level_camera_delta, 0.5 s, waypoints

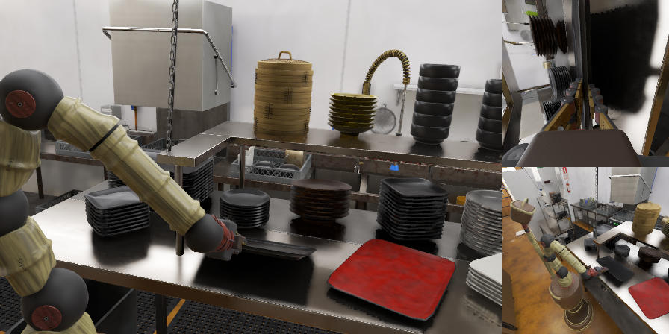R -18 528 1027, 24 52 82, -15 86 -49, 9. Camera 643, 1 28 96, 100 -4 0

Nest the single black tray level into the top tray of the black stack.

R526361514435499519491
